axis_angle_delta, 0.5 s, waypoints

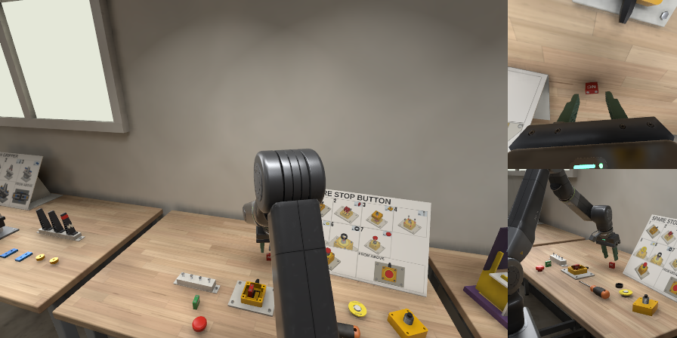R 596 295 60, 29 15 -94, -46 89 0, 49. Base. Camera -84 41 639, 85 40 -34, 43 -90 0

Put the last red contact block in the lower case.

position: 0.6 0.3 -2.9; rotation: -0.40 0.91 -0.11 0.1; gripper: 4.0
base: 0.0 0.0 0.0
